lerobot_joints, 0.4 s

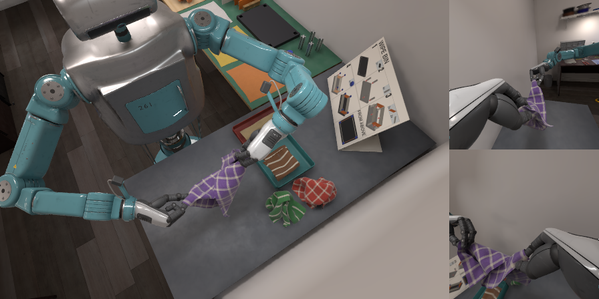R joints 58 54 -56 114 83 -30 64, 492 -71 1101, -13 91 -39, 99 13 -2, 0, tips 16 42 123, 17 52 124, 7 45 63. L joints 79 37 -44 87 106 -87 6, 479 122 1171, -41 -33 -85, -59 81 -3, 0, tips 15 -43 122, 20 -56 125, 5 -54 124. Torso joints 335. Base. Camera 719 -42 1781, -40 19 -90, 52 86 -5
{"right_j1.pos": 57.9, "right_j2.pos": 53.6, "right_j3.pos": -55.6, "right_j4.pos": 114.3, "right_j5.pos": 82.7, "right_j6.pos": -29.8, "right_j7.pos": 64.3, "right_grip.pos": 0, "right_thumb_x.pos": 16.1, "right_thumb_y.pos": 42.0, "right_thumb_z.pos": 122.9, "right_index_x.pos": 16.8, "right_index_y.pos": 52.0, "right_index_z.pos": 123.6, "right_middle_x.pos": 6.6, "right_middle_y.pos": 44.7, "right_middle_z.pos": 63.0, "left_j1.pos": 79.0, "left_j2.pos": 36.8, "left_j3.pos": -44.0, "left_j4.pos": 86.9, "left_j5.pos": 105.9, "left_j6.pos": -87.5, "left_j7.pos": 5.6, "left_grip.pos": 0, "left_thumb_x.pos": 15.3, "left_thumb_y.pos": -43.4, "left_thumb_z.pos": 122.0, "left_index_x.pos": 20.1, "left_index_y.pos": -55.6, "left_index_z.pos": 125.0, "left_middle_x.pos": 4.9, "left_middle_y.pos": -53.7, "left_middle_z.pos": 123.9, "t1.pos": 334.6, "forward.pos": 0.0, "left.pos": 0.0, "turn_left.pos": 0.0}

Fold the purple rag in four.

{"right_j1.pos": 68.8, "right_j2.pos": 53.6, "right_j3.pos": -56.8, "right_j4.pos": 120.1, "right_j5.pos": 67.6, "right_j6.pos": -47.8, "right_j7.pos": 80.2, "right_grip.pos": 0, "right_thumb_x.pos": 18.1, "right_thumb_y.pos": 63.1, "right_thumb_z.pos": 112.8, "right_index_x.pos": 20.7, "right_index_y.pos": 33.3, "right_index_z.pos": 114.5, "right_middle_x.pos": 6.6, "right_middle_y.pos": 44.7, "right_middle_z.pos": 62.9, "left_j1.pos": 74.8, "left_j2.pos": 41.6, "left_j3.pos": -44.4, "left_j4.pos": 90.5, "left_j5.pos": 105.0, "left_j6.pos": -82.7, "left_j7.pos": 9.1, "left_grip.pos": 0, "left_thumb_x.pos": 18.4, "left_thumb_y.pos": -62.4, "left_thumb_z.pos": 113.0, "left_index_x.pos": 19.7, "left_index_y.pos": -39.3, "left_index_z.pos": 117.9, "left_middle_x.pos": 5.0, "left_middle_y.pos": -48.0, "left_middle_z.pos": 120.9, "t1.pos": 334.7, "forward.pos": -0.1, "left.pos": 0.0, "turn_left.pos": 0.0}
